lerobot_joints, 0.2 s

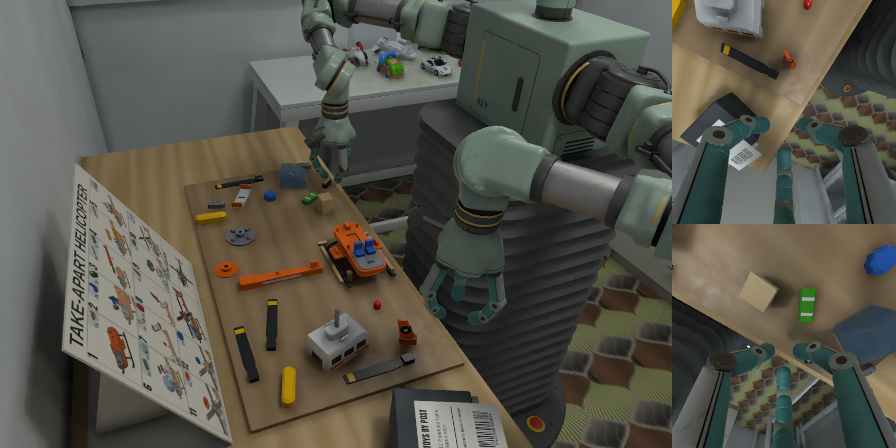R joints 98 55 -117 137 -127 86 -36, 339 -241 71, 0 1 -100, 6 -100 -1, 25, tips 0 -21 147, 18 10 147, -17 10 146. L joints 101 68 -100 131 -121 106 -95, 364 314 158, 1 0 -100, -56 -83 0, 38, tips 0 27 147, 23 -14 147, -23 -13 147. Torso joints 356. Base. Camera 734 745 686, -31 -75 -58, -93 37 2
{"right_j1.pos": 97.8, "right_j2.pos": 55.0, "right_j3.pos": -117.1, "right_j4.pos": 136.6, "right_j5.pos": -127.3, "right_j6.pos": 85.7, "right_j7.pos": -35.8, "right_grip.pos": 17, "right_thumb_x.pos": 0.0, "right_thumb_y.pos": -20.8, "right_thumb_z.pos": 146.9, "right_index_x.pos": 17.6, "right_index_y.pos": 10.3, "right_index_z.pos": 146.9, "right_middle_x.pos": -17.3, "right_middle_y.pos": 9.8, "right_middle_z.pos": 146.3, "left_j1.pos": 101.0, "left_j2.pos": 68.4, "left_j3.pos": -99.9, "left_j4.pos": 130.6, "left_j5.pos": -120.6, "left_j6.pos": 105.6, "left_j7.pos": -95.4, "left_grip.pos": 27, "left_thumb_x.pos": 0.0, "left_thumb_y.pos": 27.0, "left_thumb_z.pos": 146.8, "left_index_x.pos": 23.3, "left_index_y.pos": -13.6, "left_index_z.pos": 146.6, "left_middle_x.pos": -23.3, "left_middle_y.pos": -13.5, "left_middle_z.pos": 146.6, "t1.pos": 355.6, "forward.pos": 0.0, "left.pos": 0.0, "turn_left.pos": 0.0}

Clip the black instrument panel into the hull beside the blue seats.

{"right_j1.pos": 99.0, "right_j2.pos": 62.4, "right_j3.pos": -121.5, "right_j4.pos": 135.5, "right_j5.pos": -128.7, "right_j6.pos": 83.9, "right_j7.pos": -48.6, "right_grip.pos": 17, "right_thumb_x.pos": 0.0, "right_thumb_y.pos": -20.9, "right_thumb_z.pos": 146.9, "right_index_x.pos": 17.0, "right_index_y.pos": 10.1, "right_index_z.pos": 147.0, "right_middle_x.pos": -17.4, "right_middle_y.pos": 9.9, "right_middle_z.pos": 146.3, "left_j1.pos": 101.0, "left_j2.pos": 68.3, "left_j3.pos": -99.9, "left_j4.pos": 130.5, "left_j5.pos": -120.6, "left_j6.pos": 105.6, "left_j7.pos": -95.4, "left_grip.pos": 27, "left_thumb_x.pos": 0.0, "left_thumb_y.pos": 27.4, "left_thumb_z.pos": 147.1, "left_index_x.pos": 22.9, "left_index_y.pos": -13.7, "left_index_z.pos": 146.7, "left_middle_x.pos": -22.9, "left_middle_y.pos": -13.6, "left_middle_z.pos": 146.7, "t1.pos": 355.6, "forward.pos": 0.1, "left.pos": 0.1, "turn_left.pos": 0.0}
